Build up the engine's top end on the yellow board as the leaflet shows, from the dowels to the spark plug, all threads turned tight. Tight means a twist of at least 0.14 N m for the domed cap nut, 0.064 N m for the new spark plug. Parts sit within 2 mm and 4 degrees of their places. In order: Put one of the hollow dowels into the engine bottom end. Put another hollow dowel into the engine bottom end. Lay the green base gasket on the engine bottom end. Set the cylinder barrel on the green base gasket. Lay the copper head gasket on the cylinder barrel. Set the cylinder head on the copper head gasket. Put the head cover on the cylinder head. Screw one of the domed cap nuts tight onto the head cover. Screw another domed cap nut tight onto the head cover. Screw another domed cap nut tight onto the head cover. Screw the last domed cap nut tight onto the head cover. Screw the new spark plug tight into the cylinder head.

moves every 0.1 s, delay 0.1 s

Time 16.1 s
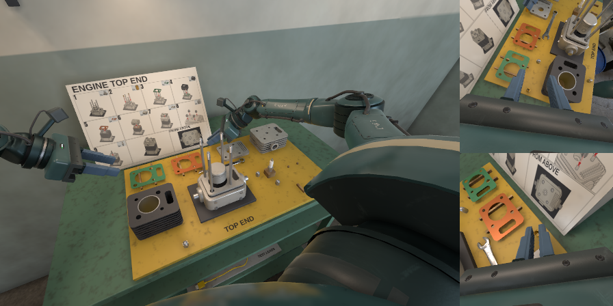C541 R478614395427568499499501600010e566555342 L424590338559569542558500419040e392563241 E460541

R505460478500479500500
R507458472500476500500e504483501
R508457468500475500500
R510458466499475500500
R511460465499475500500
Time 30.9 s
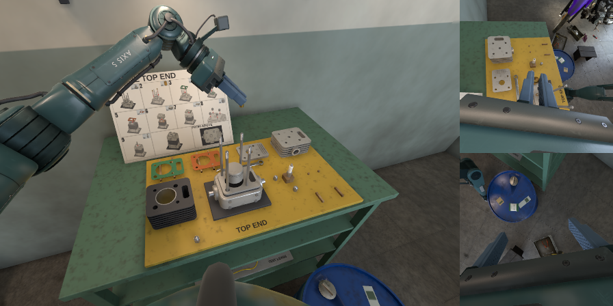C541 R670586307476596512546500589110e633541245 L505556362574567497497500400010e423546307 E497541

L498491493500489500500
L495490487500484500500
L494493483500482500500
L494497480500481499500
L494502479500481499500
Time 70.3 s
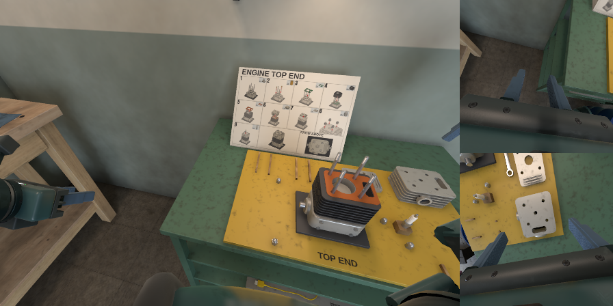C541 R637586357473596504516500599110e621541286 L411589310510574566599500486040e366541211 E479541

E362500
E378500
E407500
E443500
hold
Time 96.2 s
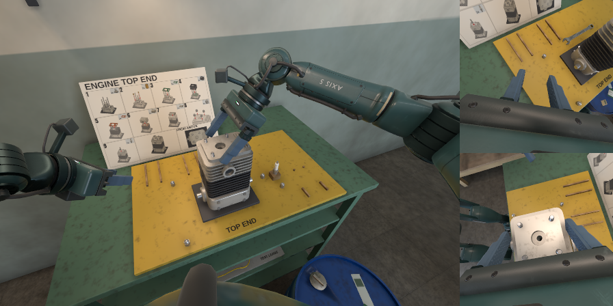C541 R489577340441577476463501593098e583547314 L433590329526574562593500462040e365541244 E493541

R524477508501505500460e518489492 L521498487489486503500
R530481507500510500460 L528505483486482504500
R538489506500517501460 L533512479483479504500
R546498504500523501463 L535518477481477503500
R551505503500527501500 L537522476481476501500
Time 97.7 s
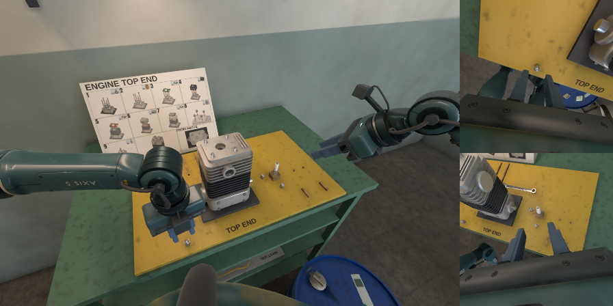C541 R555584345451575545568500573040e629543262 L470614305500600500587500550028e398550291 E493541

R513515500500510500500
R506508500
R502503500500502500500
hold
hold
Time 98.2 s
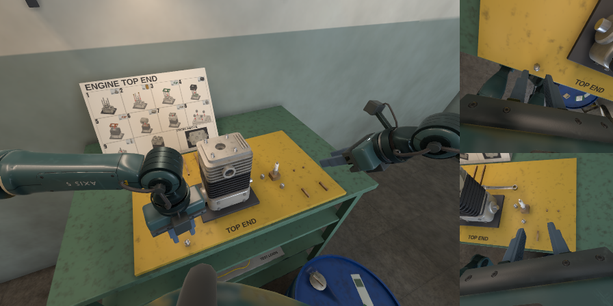C541 R562590345459575553580501561040e631542257 L470614305500600499587500550028e398550291 E493541

L500510501500496500497
L501519501500492501500
L501523500500492501500
L501520501500495501500
L500516500500498500500
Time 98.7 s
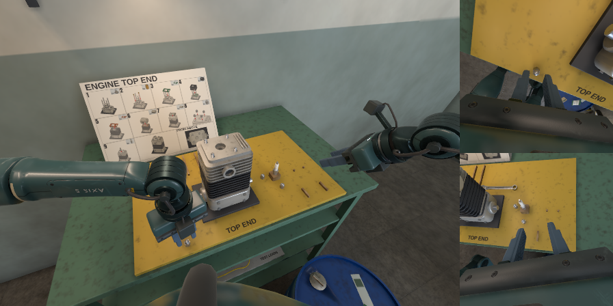C541 R561590345460575553580501560040e631542257 L471621306500600499582501557025e399554291 E493541

L500513500
L500507500
hold
hold
L500500500500500500481
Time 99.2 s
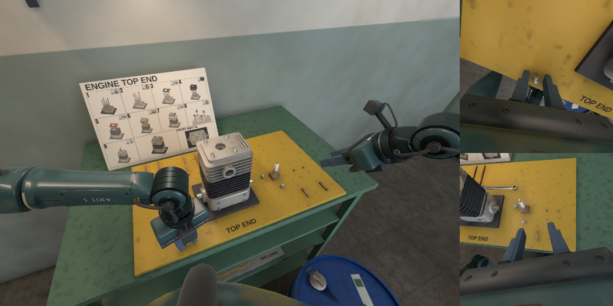C541 R561590345459575553580501560040e631542257 L471626306500600499581501559025e400557291 E493541

hold
hold
hold
L500498500e501495502
L500488500500497500500
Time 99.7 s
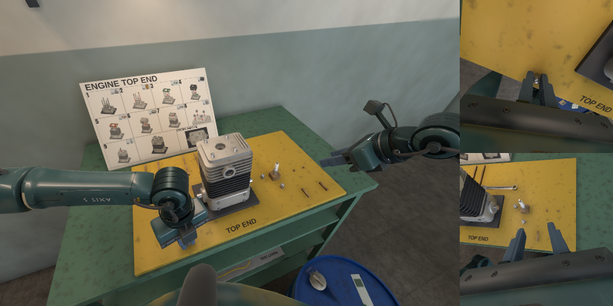C541 R561590345459575553580501560040e631542257 L471626306500600499581501559012e400557291 E493541

L501475500500494500500
L501462502500490500500
L502454503500486500500
L504450504500484500500
L505450506500484500500
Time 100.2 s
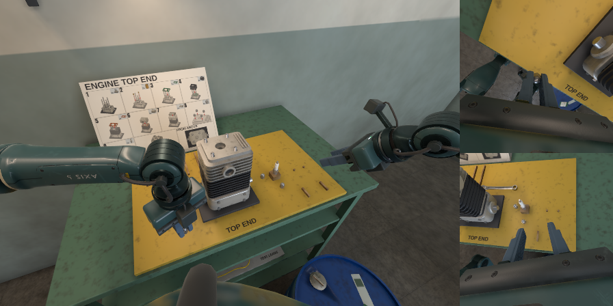C541 R561590345459575553580501560040e631542257 L471608306500600500570500572012e399549292 E493541

L507450509500484500500
L509451512500484500500
L511453515500484500500e516471507
L513456519500484500500
L516460525500484500500
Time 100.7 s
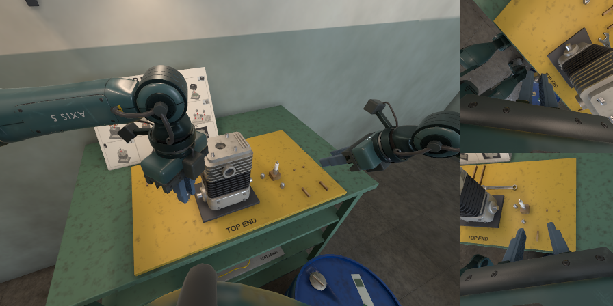C541 R562590345460575553580500560040e631542257 L477580314500600500543500590012e405533295 E493541

L519467531500484500500
L520480536500484500500
L520492538501485500500
L515501531501489500500
L510505522501493500500
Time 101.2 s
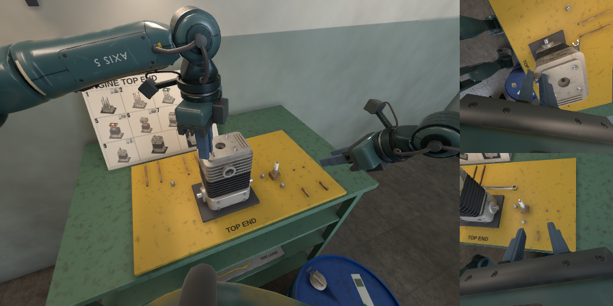C541 R561590345460575553580500560040e631542257 L486570330500600499519501598012e417527299 E493541

L504505511501496500500
L501503504
hold
hold
L500503500
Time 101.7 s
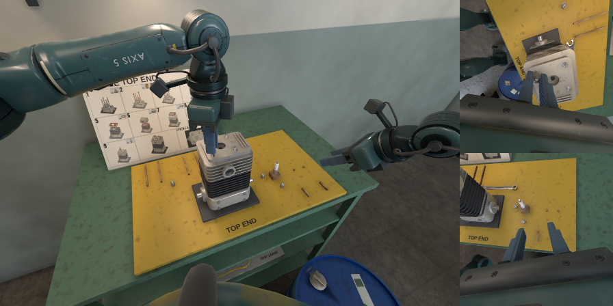C541 R561590345459575553580501560040e631542257 L487572334500600500514500599012e422528301 E493541

L500505500499500500500
L500507500
L500507500500504500500
L500505500500523500500
L500502500500544499500
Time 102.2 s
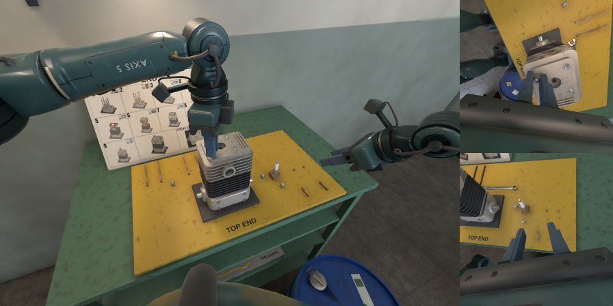C541 R561590345459575553580501560040e631542257 L487574334500600499520501598012e422529301 E493541

L500501500500555500500
L500501500500557500500
L500501501500557500500
L500501501500557500500
L500501501499556500500
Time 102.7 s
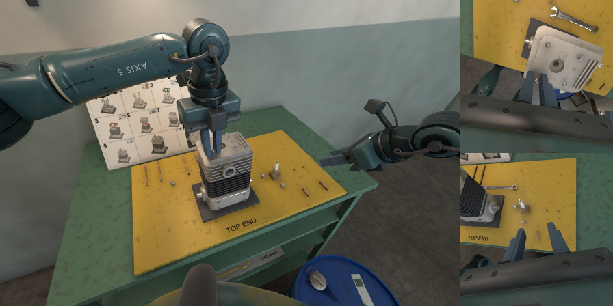C541 R561590345459575553580500560040e631542257 L487574334500600500593500537012e422531301 E493541

L500501501499556500500
L500501501500557499500
L501501501500557499500
L501501501500557500500
L501501501500557500500
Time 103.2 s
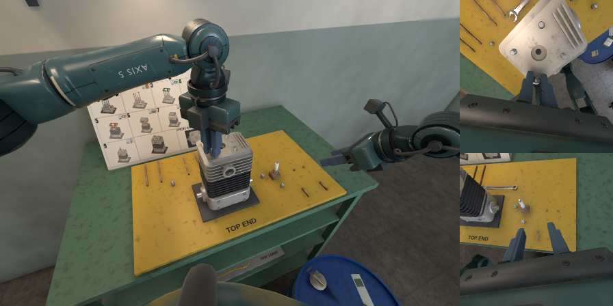C541 R562590345459575553580500560040e631542257 L487575334500600499580500440012e422533302 E493541

L501501501499557500500
L501501500499557500500
L501501500500557499500
L501501500500557499500
L501501500499557499500
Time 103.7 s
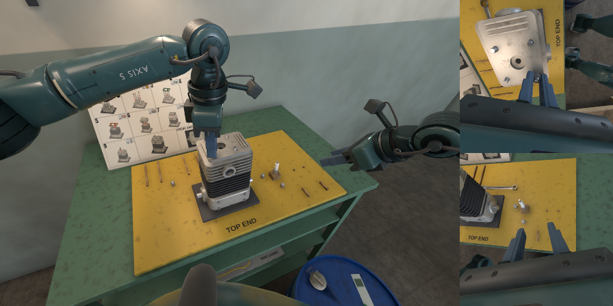C541 R562590345459575553580500560040e631542257 L487575334500600500489500401012e422534302 E493541

L501501500499557500500
L501501500499557500500
L501501500499557499500
L501501500499557500500e499495499
L501501500500557500500e499491499
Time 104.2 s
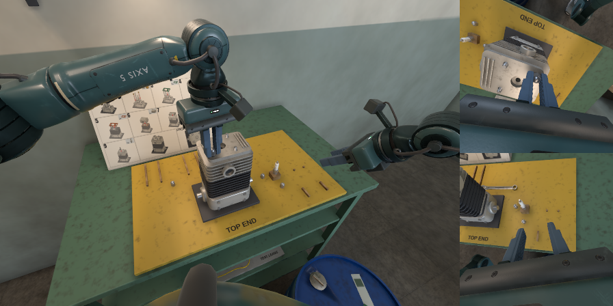C541 R562590345459575553580500560040e631542257 L487575334500600500409500458012e422535302 E493541

L500501500499557500500
L500501500499553500500
L500501500500534500500
L500501500500513500500
hold
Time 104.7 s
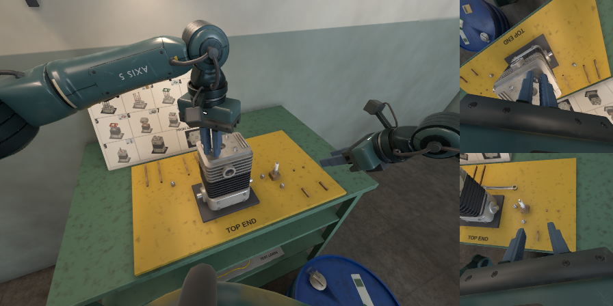C541 R562590345459575553580501560040e631542257 L487575334500600500407500538012e422533302 E493541

hold
L500501500500498500510
L500501500500495500508
L500501500500488500500
L500500500500479500500
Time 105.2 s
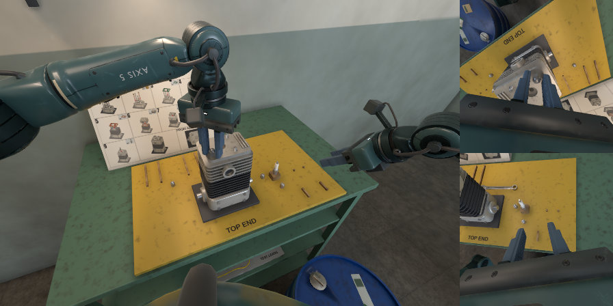C541 R561590345459575553580501560040e631542257 L487575334500600499406500534020e422534302 E493541

L500500500500466500500
L500499500500454500500
L500499500500447500500
L500499500500446500500
L500500500500446500500
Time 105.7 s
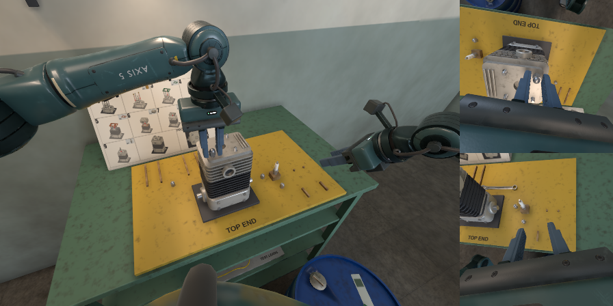C541 R561590345459575553580501560040e631542257 L487575334500600499408500462020e422533302 E493541

L500500500500446500500
L500500500501446501500
L500500500501446501500
L500500500500447500500e500493499
L500500500500447500500
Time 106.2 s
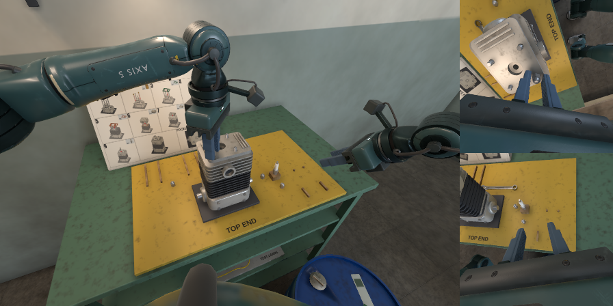C541 R561590345459575553580501560040e631542257 L487575334500600500480499402020e422531301 E493541

L500499500500446500500
L500499500501446500500
L500500500501446500500
L500500500500446500500
L500500500500446500500
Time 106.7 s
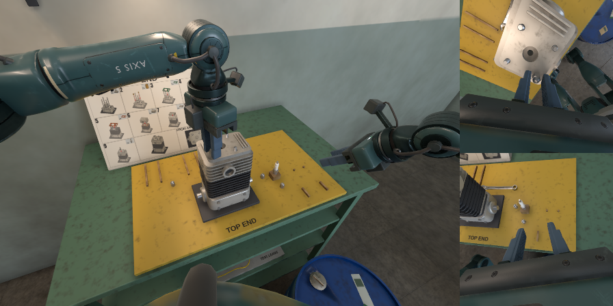C541 R561590345459575553580501560040e631542257 L487575334500600500570500429020e421528301 E493541

L500500500500447500500
L500500500500447500500
L500500500500446500500
L500500500500446500500
L500500500500450500487
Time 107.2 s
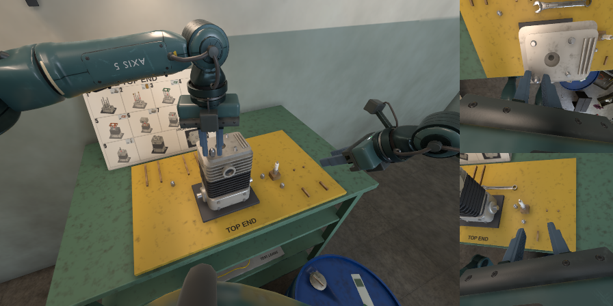C541 R561590345459575553580501560040e631542257 L487575334500600499598500518020e421526300 E493541

L500499500500466501500
L500500500500485501500
L500500500500504500500
L500500500500518500500
L500500500500534500500
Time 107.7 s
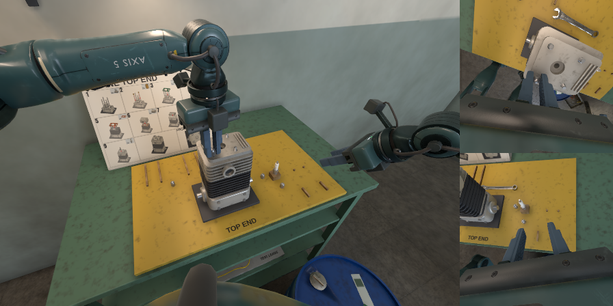C541 R561590345459575553580501560040e631542257 L487575334500600499587500550012e421525300 E493541

L500500500500547500500
L500500500500554500500
L500500500500555500500
L500500500499555500500
L500500500499555500500
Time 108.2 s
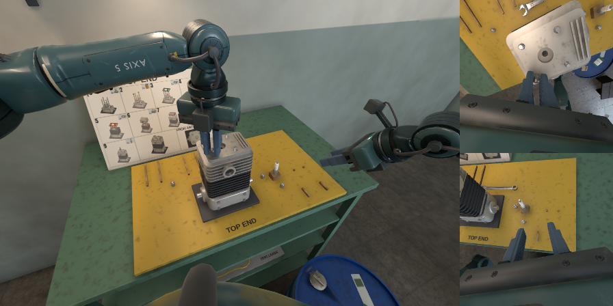C541 R561590345459575553580501560040e631542257 L487575334500600500594500465012e421527301 E493541

L500500500499555499500
L500500500500555499500
L500500500500554500500
L500500500500555500500
L500500500500555500500
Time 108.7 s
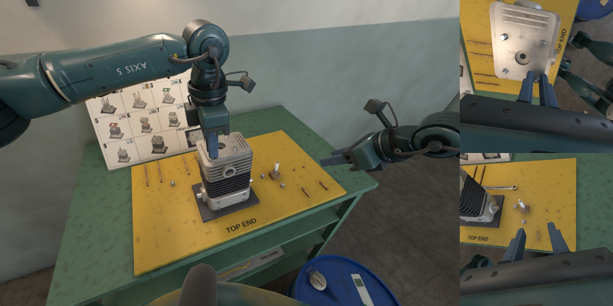C541 R561590345459575553580501560040e631542257 L487575334500600500522500402012e421530301 E493541

L500500500499554500500
L500500500499554500500
L500500500500555500500
L500500500500555500500
L500500500499555500500
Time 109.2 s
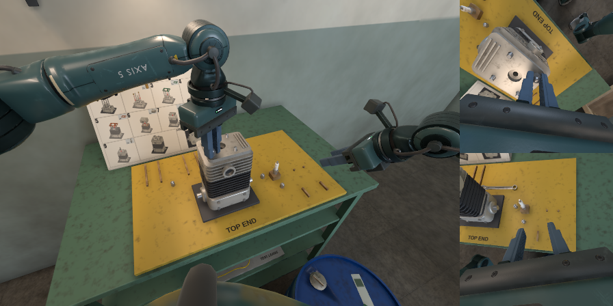C541 R561590345459575553580501560040e631542257 L487575334500600500430500429012e422532301 E493541

L500500500499555500500
L500500500499555499500
L500500500499554500500
L500500500500551500500
L500500500500533500500
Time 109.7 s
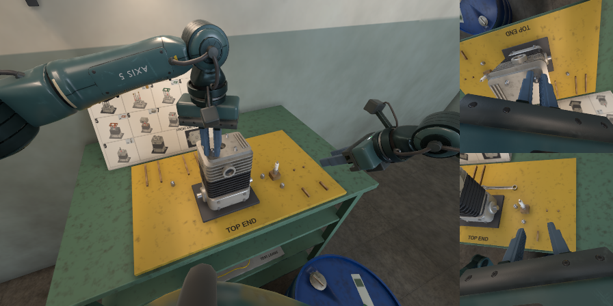C541 R561590345459575553580501560040e631542257 L487575334500600499402500519012e422534302 E493541

hold
L500500500500502500500
hold
L500500500500500500510
L500500500500498500508
L500500500500495500500
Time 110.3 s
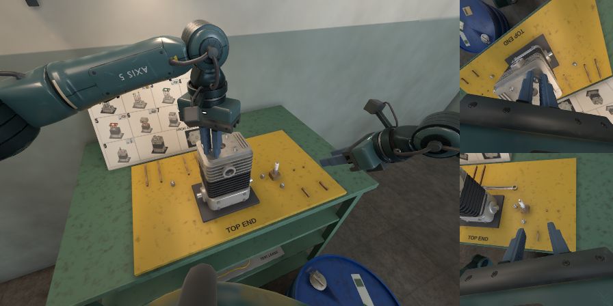C541 R561590345459575553580501560040e631542257 L487575334500600499408500538013e422534302 E493541

L500500500500488500500
L500500500500480500500
L500500500500466500500
L500500500500454500500
L500500500500448500500
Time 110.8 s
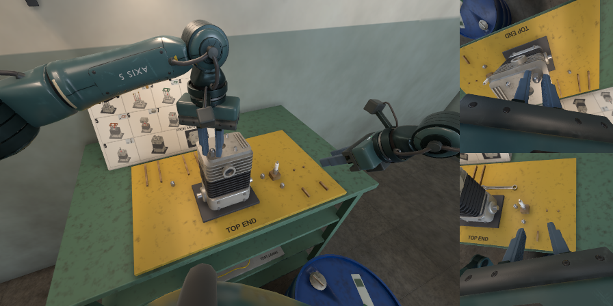C541 R561590345459575553580501560040e631542257 L487575334500600499400500508020e422534302 E493541

L500500500500446500500e499494499
L500500500500446500500
L500499500500446500500
L500499500500446500500
L500500500501447500500
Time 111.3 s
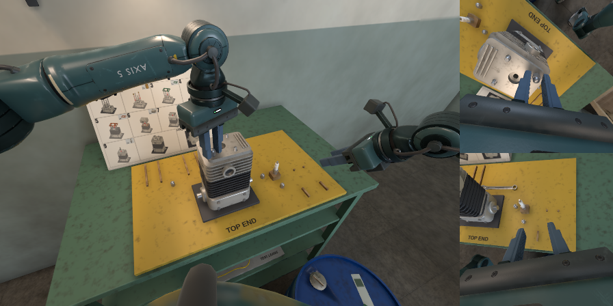C541 R561590345459575553580501560040e631542257 L487575334500600499437500423020e421531301 E493541

L500500500500446501500
L500500500500446500500
L500500500500446500500
L500500500500446500500
L500500500500446500500
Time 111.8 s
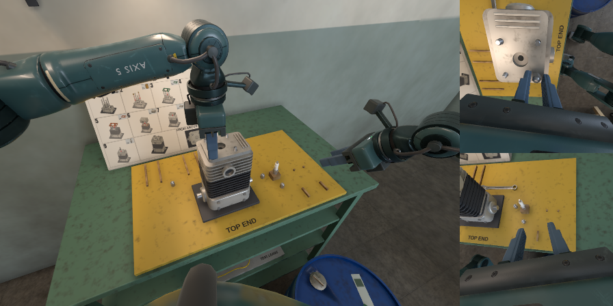C541 R561590345459575553580501560040e631542257 L487575334500600499528499404020e421530301 E493541

L500500500500446501500
L500500500500447501500
L500500500501446500500
L500500500501446500500
L500499500500446500500e499492498
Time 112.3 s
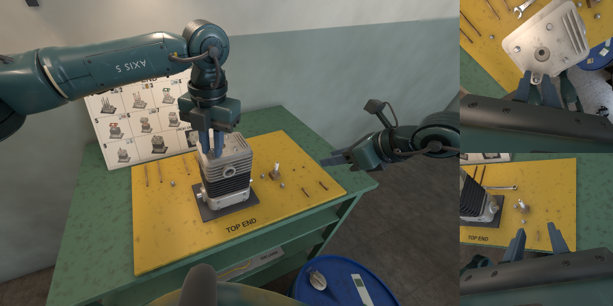C541 R561590345459575553580501560040e631542257 L487575334500600499595500470020e421528301 E493541

L500499500500446500500
L500500500500450500487
L500500500500466500500
hold
L500500500500504500500
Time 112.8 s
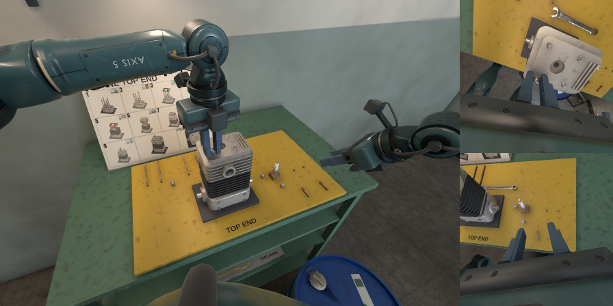C541 R561590345459575553580501560040e631542257 L487575334500600499585500553012e421525300 E493541

L500500500500518500500
L500500500500534500500
L500500500500547500500
L500500500500553500500
L500500500500555500500
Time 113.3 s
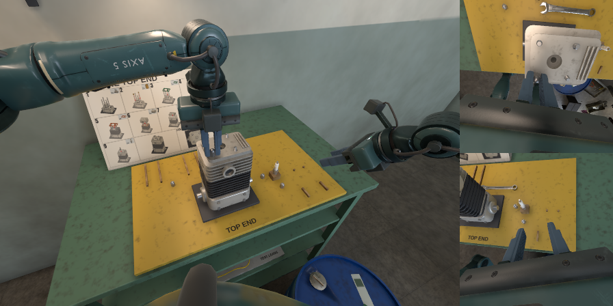C541 R561590345459575553580501560040e631542257 L487575334500600499599500514012e421526300 E493541

L500500500500555500500
L500500500500555500500
L500500500500555500500
L500500500500555500500
L500500500499555500500
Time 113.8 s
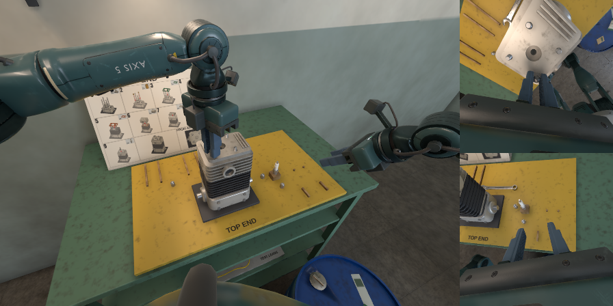C541 R561590345459575553580501560040e631542257 L487575334500600500566500425012e421529301 E493541

L500500500499555500500
L500500500500555500500
L500500500500555500500
L500500500500554500500
L500500500500554500500
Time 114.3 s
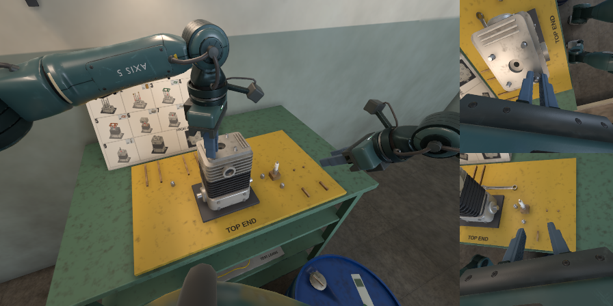C541 R561590345459575553580501560040e631542257 L487575334500600500472500404012e421531301 E493541

L500500500499555500500
L500500500499555500500
L500500500499555500500
L500500500500555499500
L500500500499554499500
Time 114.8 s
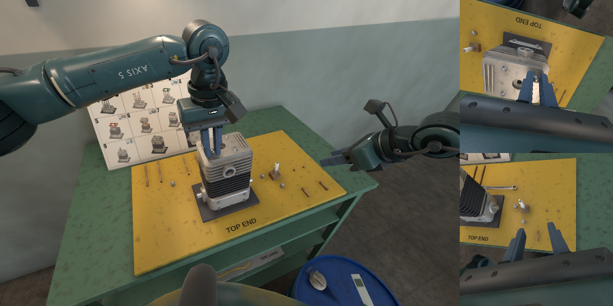C541 R561590345459575553580501560040e631542257 L487575334500600500404500471012e422533302 E493541

L500500500499551500500
L500500500500533500500
hold
L500500500500502500500
hold
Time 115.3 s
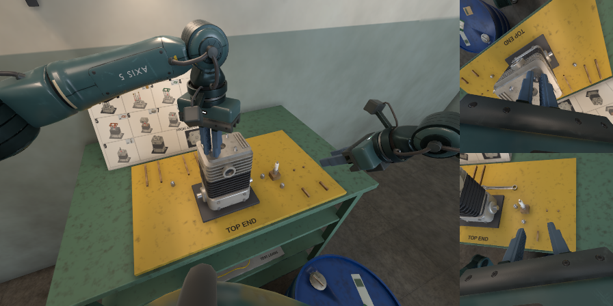C541 R561590345459575553580501560040e631542257 L487575334500600499408501538012e422534302 E493541

hold
L500500500500498500510
L500500500500495500508
L500500500500488500500
L500500500500480500500
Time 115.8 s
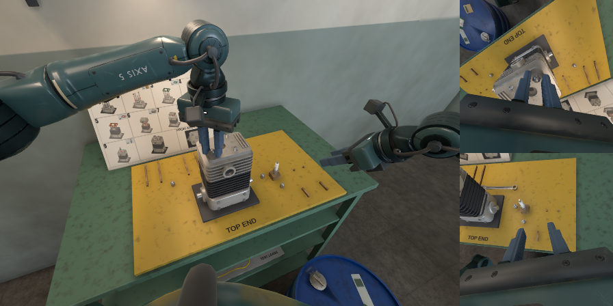C541 R561590345459575553580501560040e631542257 L487575334500600499406501533020e422534302 E493541

L500500500500466500500
L500500500500454500500
L500500500500448501500
L500500500500446501500
L500500500501446500500
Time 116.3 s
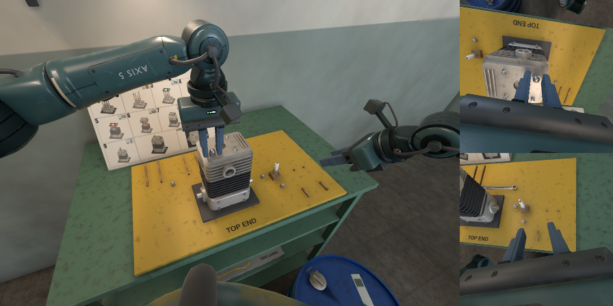C541 R561590345459575553580501560040e631542257 L487575334500600499412499453020e422533302 E493541

L500500500501446500500
L500500500500446500500e500492499
L500500500500446500500
L500499500500447500500
L500500500500447500500
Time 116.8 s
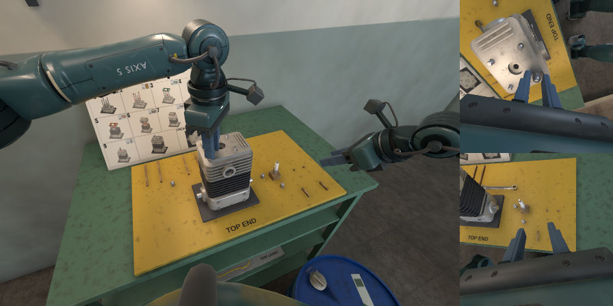C541 R561590345459575553580501560040e631542257 L487575334500600499480499402020e421530301 E493541

L500500500500446500500
L500500500501446500500
L500500500501446500500
L500500500500446500500
L500500500500446500500
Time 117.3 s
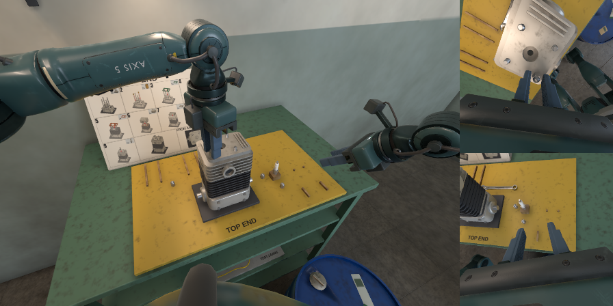C541 R561590345459575553580501560040e631542257 L487575334500600500570500429020e421528301 E493541

L500500500500446501500
L500500500500446501500
L500499500500446500500
L500500500500447500500
L500500500500450500487
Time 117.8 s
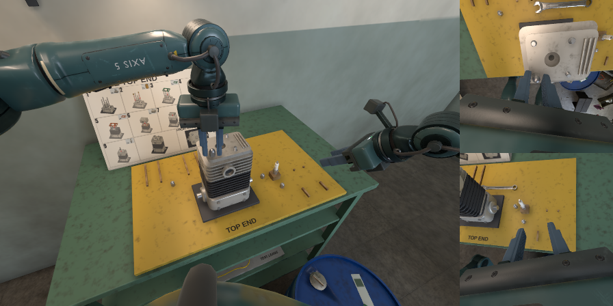C541 R561590345459575553580501560040e631542257 L487575334500600499598500518020e421526300 E493541

L500500500500466500500
L500500500500485500500
L500500500500504500500
L500500500500518500500
L500500500500534500500
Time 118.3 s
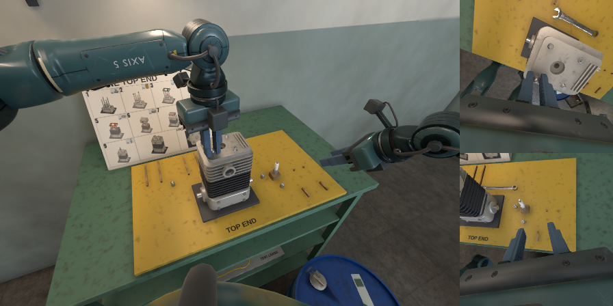C541 R561590345459575553580501560040e631542257 L487575334500600499587500550012e421525300 E493541

L500500500500547500500
L500500500500554500500
L500500500500555500500
L500500500500555500500
L500500500500555500500
